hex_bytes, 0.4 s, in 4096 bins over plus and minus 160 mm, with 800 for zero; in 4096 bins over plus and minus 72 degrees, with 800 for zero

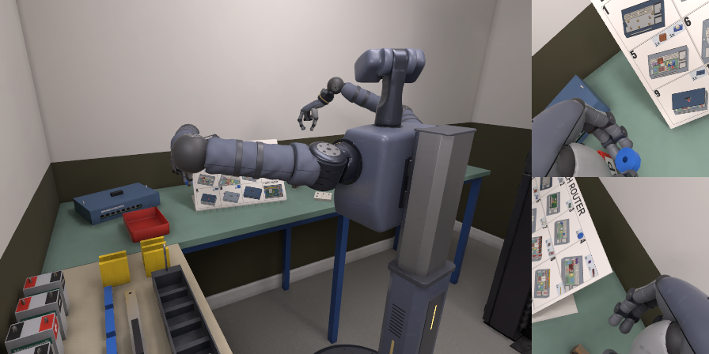R 196 217 1429, -4 100 3, -89 -5 46, 24, tips 15 27 124, 24 66 125, 7 66 125, -10 40 66, -21 39 59. L -293 375 1108, 1 100 0, 51 0 -86, 18, tips 15 -30 124, 24 -65 125, 7 -62 125, -10 -43 55, -22 -42 51. Base. Camera 547, 0 31 95, 100 -1 0

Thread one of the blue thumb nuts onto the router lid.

800800800800800800C03800800800800800800800800800800800800800800800800800800800800800F7F8008008008008008008008008008008008008008008009CB800801
